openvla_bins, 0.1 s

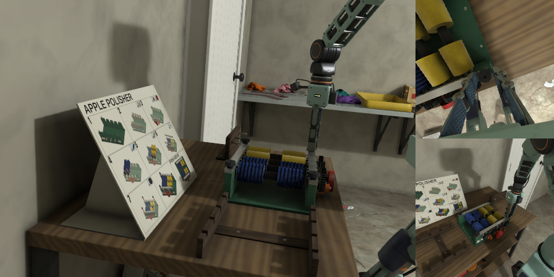R 327 14 1260, -7 97 23, 36 -19 91, 36. Base. Camera 400, 7 -97 -23

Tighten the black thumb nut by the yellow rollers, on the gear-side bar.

129 117 125 128 128 128 75 128 128 128
